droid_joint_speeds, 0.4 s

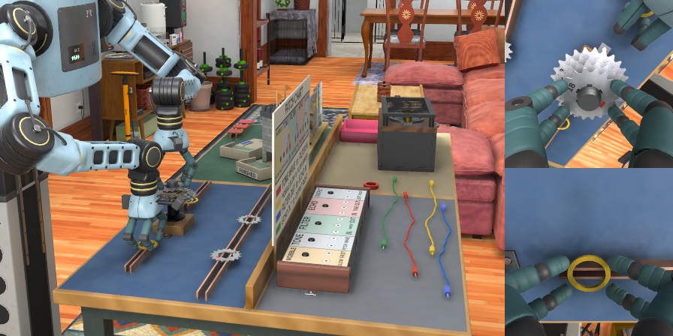R joints 30 45 -76 111 -140 78 -23, 318 -147 832, 0 0 -100, 0 -100 0, 37, tips 18 -27 111, 19 27 111, -19 27 111, -19 -27 111. L joints 46 21 -79 111 -130 98 -65, 329 8 944, 0 0 -100, -85 -53 0, 48, tips 19 32 131, 19 -32 132, -19 -32 131, -19 33 131. Torso joints 826. Base. Camera 899 -1581 1482, -22 93 -29, 97 23 -1

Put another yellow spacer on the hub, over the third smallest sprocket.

[0.00, 0.00, 0.00, 0.00, 0.00, 0.00, 0.00, 0.76, 0.000, 0.009, -0.002, 0.000, -0.004, -0.001, 0.000, -0.011, -0.002, 0.000, 0.004, -0.001, -0.01, 0.00, -0.02, -0.02, -0.02, -0.03, -0.01, 0.70, 0.000, 0.000, 0.000, 0.000, 0.000, 0.000, 0.000, 0.000, 0.000, 0.000, 0.000, 0.000, 0.000, 0.000, 0.000, 0.000]
